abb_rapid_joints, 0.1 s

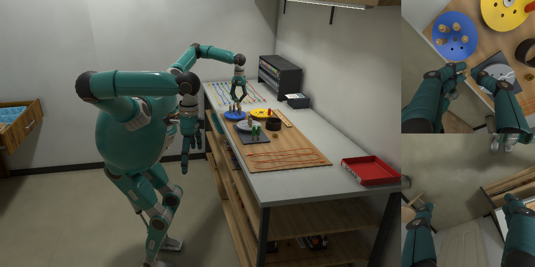R joints 52 133 -25 100 -51 90 96, 367 -485 296, 0 0 -100, 0 100 0, 126, tips 0 -75 146, 12 74 147, -12 74 147. L joints 83 110 -58 112 -74 84 8, 414 434 155, 1 -1 -100, 95 -32 1, 5, tips 0 12 145, 12 -11 146, -12 -10 146. Torso joints 403. Base. Camera 592 -1274 785, -21 87 -45, 97 22 -2
T_ROB_R: MoveAbsJ [51.9,132.6,-25.1,100.4,-51.5,90.1,96.2], vmax, fine, tool0;
T_ROB_R: g_MoveTo 126.1;
T_ROB_R: Set_thumb [0.0,-74.9,145.6];
T_ROB_R: Set_index [11.5,73.6,146.7];
T_ROB_R: Set_middle [-11.5,73.6,146.7];
T_ROB_L: MoveAbsJ [83.5,109.6,-58.5,112.2,-74.0,83.7,7.9], vmax, fine, tool0;
T_ROB_L: g_MoveTo 5.4;
T_ROB_L: Set_thumb [0.0,12.1,145.0];
T_ROB_L: Set_index [11.5,-11.0,146.1];
T_ROB_L: Set_middle [-11.5,-9.8,146.2];
Set_torso [402.8];
Set_base [0.0,0.0,0.0];

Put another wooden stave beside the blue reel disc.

T_ROB_R: MoveAbsJ [51.8,132.5,-24.9,100.3,-51.6,90.1,96.3], vmax, fine, tool0;
T_ROB_L: MoveAbsJ [79.4,112.4,-61.3,112.4,-75.0,77.4,9.4], vmax, fine, tool0;
T_ROB_L: g_MoveTo 0.0;
T_ROB_L: Set_thumb [0.0,5.6,142.4];
T_ROB_L: Set_index [11.5,-4.9,143.6];
T_ROB_L: Set_middle [-11.5,-4.6,144.3];
Set_base [0.0,0.2,0.0];
